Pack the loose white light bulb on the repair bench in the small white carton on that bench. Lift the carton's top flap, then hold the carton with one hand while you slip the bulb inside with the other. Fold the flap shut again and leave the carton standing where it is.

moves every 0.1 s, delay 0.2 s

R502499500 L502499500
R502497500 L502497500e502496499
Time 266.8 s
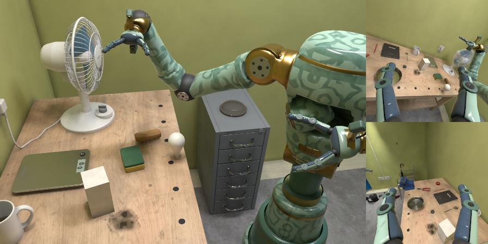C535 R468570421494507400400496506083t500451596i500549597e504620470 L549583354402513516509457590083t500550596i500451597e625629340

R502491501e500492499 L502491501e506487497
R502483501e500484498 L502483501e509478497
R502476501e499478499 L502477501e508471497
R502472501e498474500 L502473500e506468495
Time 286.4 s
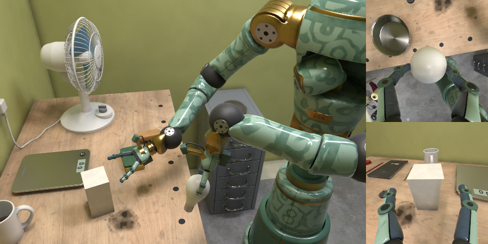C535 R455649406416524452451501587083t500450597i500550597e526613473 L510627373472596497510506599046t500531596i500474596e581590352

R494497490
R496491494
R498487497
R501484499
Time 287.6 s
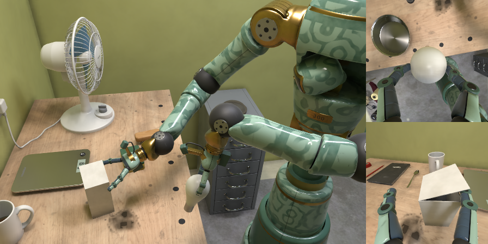C535 R450645397416525452451500587083t500450597i500550597e520612466 L510627373473596497510506599046t500531596i500474596e581590352

R505482493500500501500
R506480490
R508480487
R509482484
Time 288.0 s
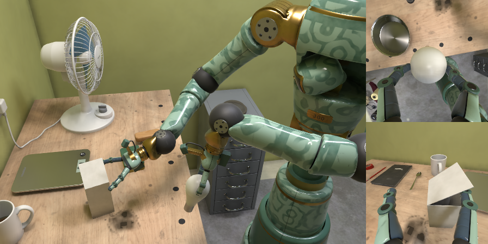C535 R452641394416524452451500587083t500450597i500550597e519611466 L510627373473596497510506599046t500531596i500474596e581590352

R510486481
R511490479
R512496479
R511502480
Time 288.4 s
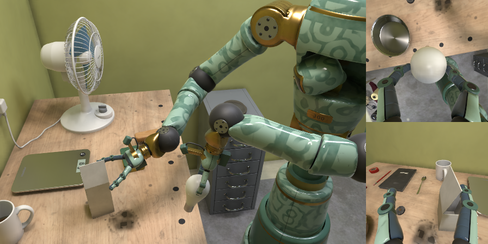C535 R455634387416524452451500587083t500450597i500550597e517610464 L510627373472596497510506599046t500531596i500474596e581590352

R509506484
R507507490
R504507500
R501507511500501500500
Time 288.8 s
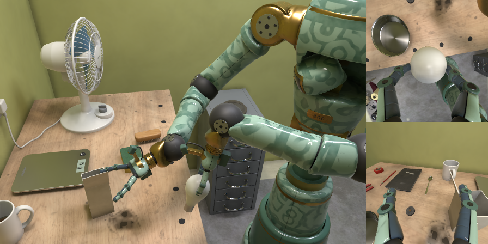C535 R459635378415524452451500587083t500450597i500550597e518614457 L510627373472596497510506599046t500531596i500474596e581590352

R500510522500502500500
R499514530500503500500
R498517537500503500500
R498519540500503500500
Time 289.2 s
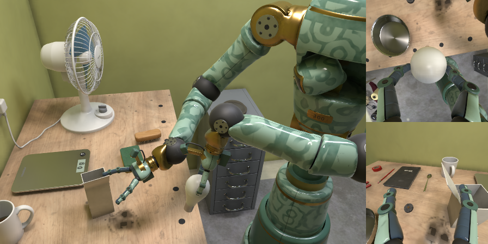C535 R459639382415524453452500588083t500450597i500550597e520614459 L510627373472596497510506599046t500531596i500474596e581590352

R498518537500504500500
R498515531
R499510523500502500500
R500506515
